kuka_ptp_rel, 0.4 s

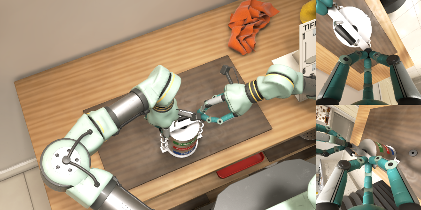R joints 51 30 -49 126 -135 80 -20, 439 34 197, 21 79 -58, -15 -56 -82, 3, tips 0 -10 147, 8 5 147, -9 5 147. L joints 113 38 -108 114 -104 96 -146, 440 165 216, -1 0 -100, -99 16 1, 6, tips 0 11 147, 9 -5 147, -9 -7 147. Torso joints 414. Base. Camera 61 313 1205, 41 -15 -90, -39 -92 -3

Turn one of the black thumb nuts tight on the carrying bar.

R: PTP_REL {A1 -0.02, A2 0.02, A3 -0.01, A4 0.09, A5 -0.05, A6 0.01, A7 0.05}
R: GRIP(0.0)
R: SET_middle({middle_x 1.2, middle_y -0.2, middle_z -0.7})
L: PTP_REL {A1 -2.56, A2 0.88, A3 3.60, A4 0.17, A5 -2.35, A6 3.08, A7 45.43}
L: GRIP(3.8)
L: SET_thumb({thumb_x 0.0, thumb_y -1.8, thumb_z -1.2})
L: SET_index({index_x -1.6, index_y 0.3, index_z -0.3})
L: SET_middle({middle_x 1.6, middle_y 2.7, middle_z -0.5})
